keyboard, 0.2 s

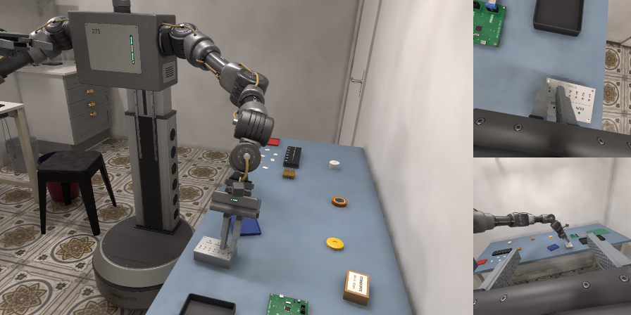R -591 110 992, 92 7 -39, -38 -11 -92, 110. L 0 498 617, -15 86 -48, -95 0 30, 13. Camera 549, 2 40 91, 100 -4 0

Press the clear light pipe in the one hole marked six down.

L> d7 r8 w31 i4 q6 l1 x5
